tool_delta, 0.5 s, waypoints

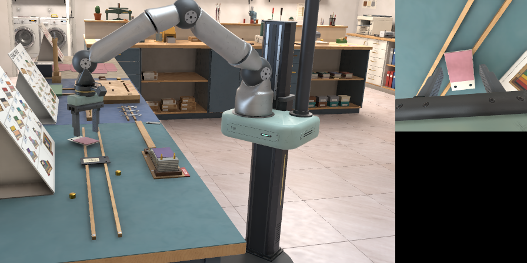R -350 422 1425, -1 100 -1, -61 -2 -79, 66. Camera 471, 1 28 96, 100 -4 0

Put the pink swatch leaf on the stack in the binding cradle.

R482499502500499496500
